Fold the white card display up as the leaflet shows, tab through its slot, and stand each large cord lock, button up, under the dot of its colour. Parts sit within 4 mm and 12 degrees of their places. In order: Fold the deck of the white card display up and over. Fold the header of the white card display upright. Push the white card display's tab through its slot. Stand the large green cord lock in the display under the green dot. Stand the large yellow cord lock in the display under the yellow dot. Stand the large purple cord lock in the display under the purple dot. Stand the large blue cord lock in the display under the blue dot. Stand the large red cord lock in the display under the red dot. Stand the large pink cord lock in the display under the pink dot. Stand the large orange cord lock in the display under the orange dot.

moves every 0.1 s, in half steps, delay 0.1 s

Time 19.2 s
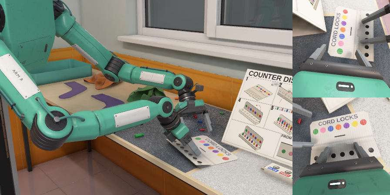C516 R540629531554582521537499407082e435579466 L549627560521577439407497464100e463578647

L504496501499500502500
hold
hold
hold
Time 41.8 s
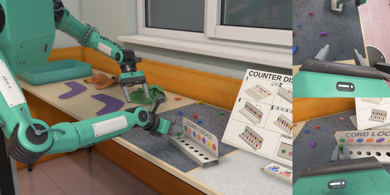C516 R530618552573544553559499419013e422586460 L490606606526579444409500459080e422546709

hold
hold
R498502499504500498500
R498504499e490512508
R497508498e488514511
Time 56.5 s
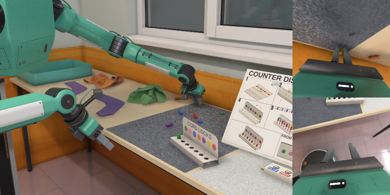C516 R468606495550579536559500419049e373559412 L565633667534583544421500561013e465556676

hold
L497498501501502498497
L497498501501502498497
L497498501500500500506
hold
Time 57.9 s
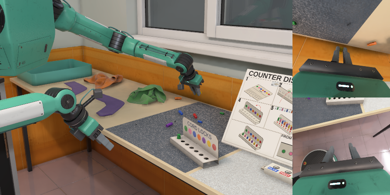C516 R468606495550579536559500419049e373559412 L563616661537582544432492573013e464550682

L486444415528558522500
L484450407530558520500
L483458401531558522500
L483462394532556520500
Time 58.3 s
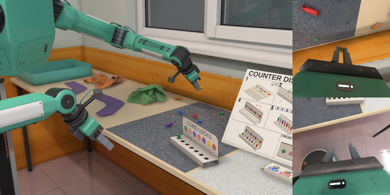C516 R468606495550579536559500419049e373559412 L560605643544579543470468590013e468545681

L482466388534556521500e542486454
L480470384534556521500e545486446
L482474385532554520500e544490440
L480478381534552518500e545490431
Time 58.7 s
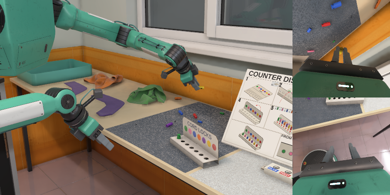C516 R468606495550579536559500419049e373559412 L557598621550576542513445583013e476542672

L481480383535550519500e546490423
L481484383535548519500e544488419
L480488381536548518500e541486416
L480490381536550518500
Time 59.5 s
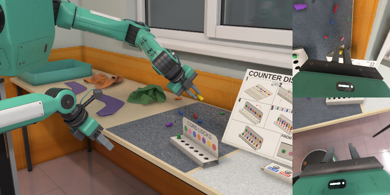C516 R468606495550579536559500419049e373559412 L549594571561569540570430515013e492537638

L480506384544548518500
L481512387544548518500
L483516391545548516500
L483520398546548517500e490490388
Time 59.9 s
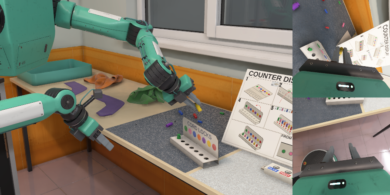C516 R468606495550579536559500419049e373559412 L545595547566565538575442469013e494534614

L484526404547546516500e482494393
L485532412549546517500e475502395
L485540419549544517500e468510402
L488546429547542516500
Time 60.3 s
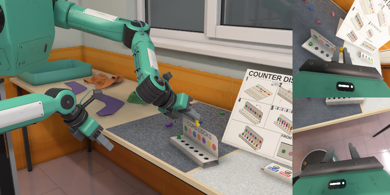C516 R468607495550579536559500419049e373559412 L542601527572560536563468429013e490533592

L492550441544538513500
L507546466530528509500
L520542489515516506500
L528538509
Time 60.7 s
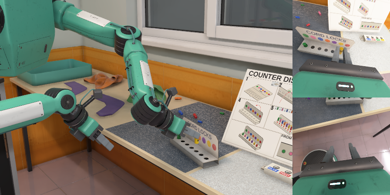C516 R468606495550579536559500419049e373559412 L541611514576556535543498410013e483537576

L526532515
L515518510
L504504505
hold
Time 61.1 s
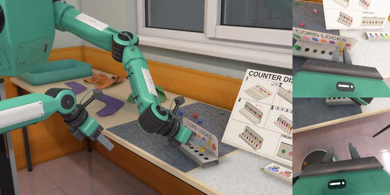C516 R468606495550579536559500419049e373559412 L546618515576556534541500409013e480542575

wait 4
L498498503
hold
L499498504
hold
hold
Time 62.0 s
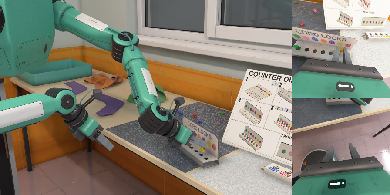C516 R468606495550579536559500419049e373559412 L546618516576556534541500409013e480542575

hold
L495502504498500503500
L493506507498500506500
L493508510497502508500
L494510508497502508500
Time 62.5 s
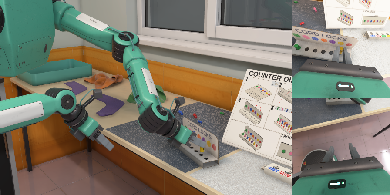C516 R468606495550579536559500419049e373559412 L545619516575558533541500409013e481542576

L497510505
L498510503
L498508503
L498508503
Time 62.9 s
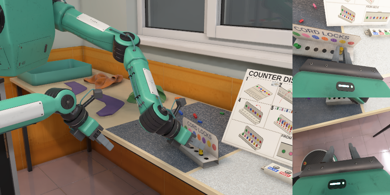C516 R468606495550579536559500419049e373559412 L545622517573561532540501408013e481543578

L499508502
L499508502
L497508501
L497508501
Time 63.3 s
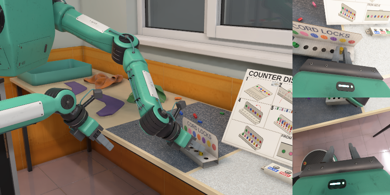C516 R468606495550579536559500419049e373559412 L545624517573561532540501408013e480544577

L498508503
L498510503500500500510
L498506503500500500508
L499502502
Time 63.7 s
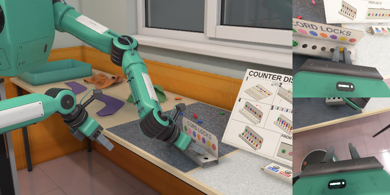C516 R468606495550579536559500419049e373559412 L545626517573561532540501408016e479546576

hold
hold
hold
L483480496
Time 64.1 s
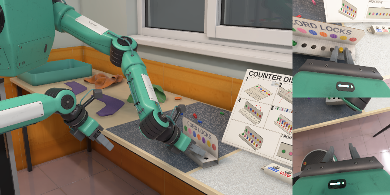C516 R468606495550579536559500419049e373559412 L545627517573561532540501408021e479546576

L468462490
L460452487497500501500e517468504
L461454493496500502500
L471448514488498511500
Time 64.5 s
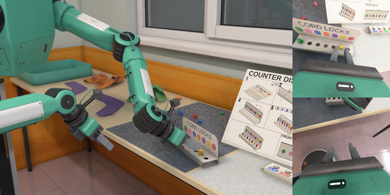C516 R468606495550579536559500419049e373559412 L539620515573561531540500408021e481542578

L480442542479496520500
L490434571471494528500
L491432586466494532509
L493438598462494534500e536458663
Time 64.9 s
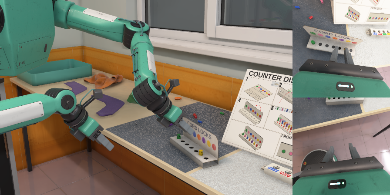C516 R468606495550579537559500419049e373559412 L535608524562576522543492410021e491533594

L492450604463494535517
L493464609465492537500
L494474615467492538507
L493488619468492539500
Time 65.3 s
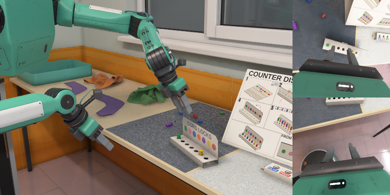C516 R468606495550579537559500419049e373559412 L534598545540592504551481416048e496527628

L491496618471492538500
L491504618473490539500
L491510615473490539500
L492520614474490541500e451512592
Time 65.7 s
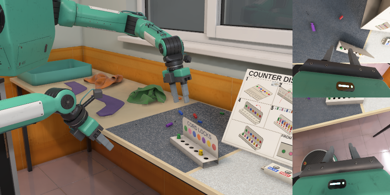C516 R468606495550579536559500419049e373559412 L533598569513598486562481424048e488528657

L490530612475490543503e453516575
L490544605475490543500e458530554
L489556597477492545500e470536530
L490566585479492544500
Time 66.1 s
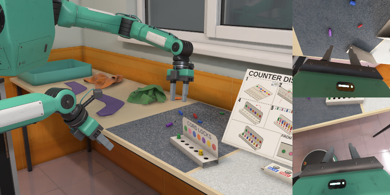C516 R468606495550579536559500419049e373559412 L532605591486594469572488431051e479532674

L490568571482492541500
L488566543486496527500
L487560518493498514500
L490552500
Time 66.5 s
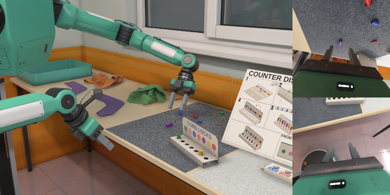C516 R468606495550579536559500419049e373559412 L530619604465583457576498435051e475541675

L492544494
L495526494
L497510498
hold
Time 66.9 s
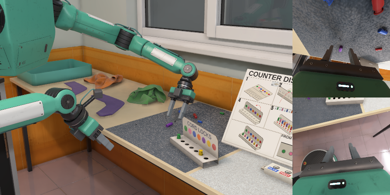C516 R468606495550579536559500419049e373559412 L529627603464583457576499436051e475546672

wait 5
L498498499
hold
hold
hold
L497500498500500500492
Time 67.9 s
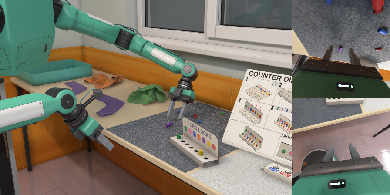C516 R468606495550579536559500419049e373559412 L529627603464583457577499436051e475546671

L495504497
L492506494500500500493
L492506494
L492506494
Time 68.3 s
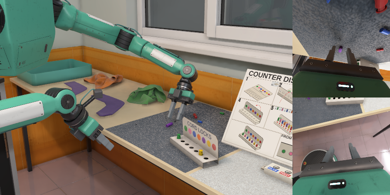C516 R468606495550579536559500419049e373559412 L528628602464583457577499436037e475546671

L492506494500500500494
L492506494
L492506494e508502491
L492506494502502501500
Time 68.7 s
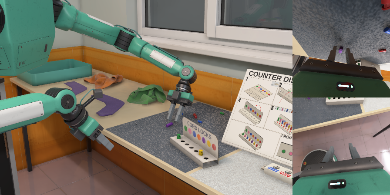C516 R468606495550579536559500419049e373559412 L527630601464583457577500436031e474547671

L493504493
L493504493500500500500
L493504493498500499497
L495504494
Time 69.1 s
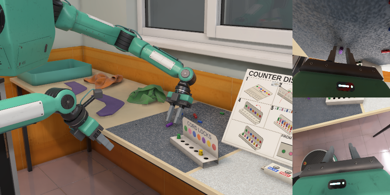C516 R468606495550579536559500419049e373559412 L525631599464583457576500435031e475547670

L493502493500500500500
L493502493
L493504493
L493504493
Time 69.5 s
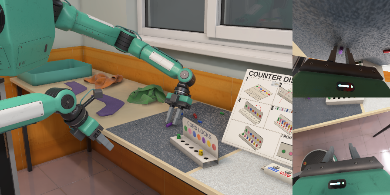C516 R468606495550579536559500419049e373559412 L524632598464583457576500435028e475548670

L493504493
L499498502
hold
hold
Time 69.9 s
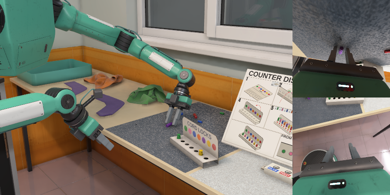C516 R468606495550579536559500419049e373559412 L524632597464583458576500435028e475548670

hold
hold
hold
L497498501500500500482
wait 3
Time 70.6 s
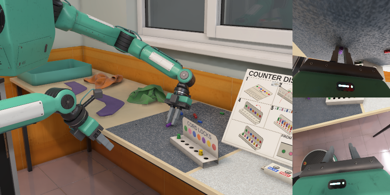C516 R468606495550579536559500419049e373559412 L524632597463583457576500435013e475548670

hold
hold
L502470504
L505440506501500498500
L509420494505502489500
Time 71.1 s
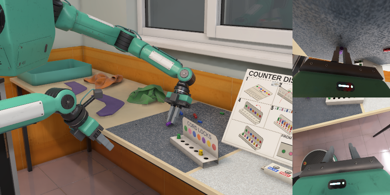C516 R468606495550579536559500419049e373559412 L525629598464583457576500435013e475548670

L508418474510504478500
L511416449516506463500e515448510
L513414429522508454500e526442494
L513422411525510449500
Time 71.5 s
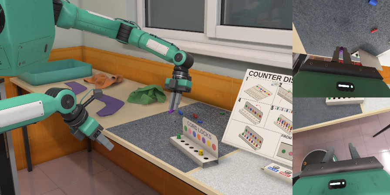C516 R468606495550579536559500419049e373559412 L527612591480592466573491432013e476538675

L514434403528510449500
L515450394528510449500
L514462388530510450500
L514474385533510452500
